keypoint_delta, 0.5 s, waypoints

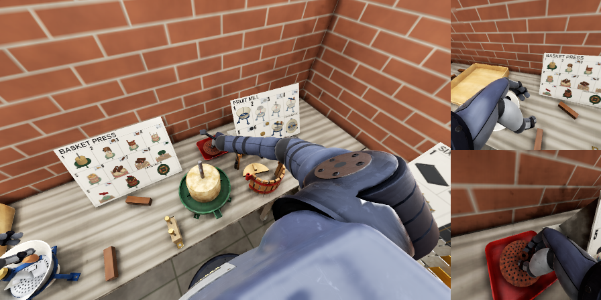R -70 746 619, -40 90 14, 30 -1 95, 7, tips 15 32 124, 15 62 125, 7 45 63, -10 43 56, -22 41 51. L -484 455 67, 23 87 44, 89 0 -46, 43, tips 15 -18 124, 24 -76 125, 6 -76 125, -10 -40 66, -21 -39 60. Base. Head -38 52. Camera 1546, 0 79 61, 100 0 0

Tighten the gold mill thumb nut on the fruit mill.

R501514500501499506497499494t500503499i500497499m500500500r500500500l500500501 L500500500496500501504500497t500500500i500500500m500500500r500500500l500500500 B500500500
